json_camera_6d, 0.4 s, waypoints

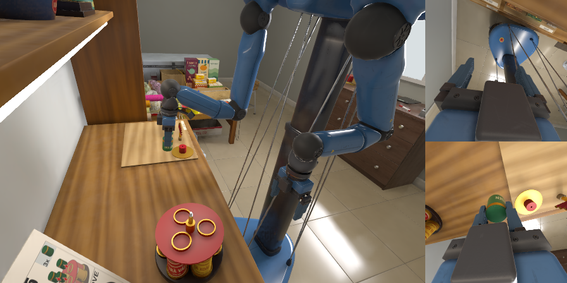R -191 -5 904, -15 85 50, -17 -52 83, 42. L 237 201 687, -8 85 53, -45 -50 74, 94. Base. Camera 645, 8 -85 -53
{"right": {"position": [-0.191, -0.005, 0.904], "rotation": [-0.974, -0.043, -0.221, -0.166, -0.525, 0.835], "gripper": 0.042}, "left": {"position": [0.237, 0.201, 0.687], "rotation": [-0.888, 0.181, -0.423, -0.453, -0.500, 0.738], "gripper": 0.094}, "base": [0.000, 0.000, 0.000]}

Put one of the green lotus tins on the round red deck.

{"right": {"position": [-0.186, 0.063, 0.772], "rotation": [-0.947, 0.025, -0.321, -0.291, -0.491, 0.821], "gripper": 0.031}, "left": {"position": [0.237, 0.201, 0.687], "rotation": [-0.888, 0.181, -0.423, -0.453, -0.501, 0.738], "gripper": 0.094}, "base": [0.000, 0.000, 0.000]}
